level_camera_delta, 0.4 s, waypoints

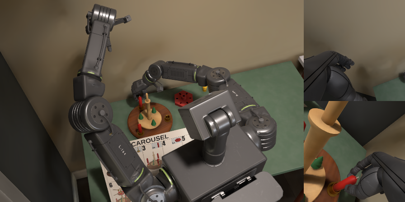R -142 1340 1004, -3 100 3, -98 -2 -18, 4, tips 14 27 105, 20 49 106, 6 38 53, -8 36 47, -18 35 43. L -221 852 896, 0 100 0, 48 0 -88, 81, tips 13 10 103, 18 -89 104, 3 -90 105, -11 -90 102, -24 -88 86. Base. Camera 1439, -5 80 59, 100 6 0

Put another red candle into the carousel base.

R500515499500500500496t506533484i500469482m500500499r500500500l500500501 L500500500 B500500500
